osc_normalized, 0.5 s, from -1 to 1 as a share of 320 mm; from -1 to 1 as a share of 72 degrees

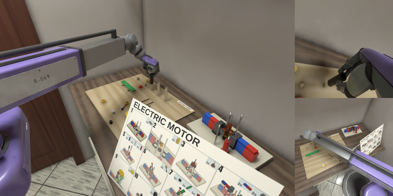R 762 360 121, 0 0 -100, 89 -46 0, 13, tips 15 32 121, 24 61 122, 6 60 123, -8 28 65, -17 31 57. Base. Camera 282 -422 584, 41 72 -57, 86 -51 -3

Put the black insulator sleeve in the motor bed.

[0.062, -0.274, 0.160, -0.001, 0.002, 0.192, 0.99, 0.003, 0.006, -0.001, 0.000, 0.000, 0.000, -0.002, -0.002, -0.003, 0.000, 0.003, -0.002, 0.000, 0.000, 0.000, 0.000, 0.000, 0.000]
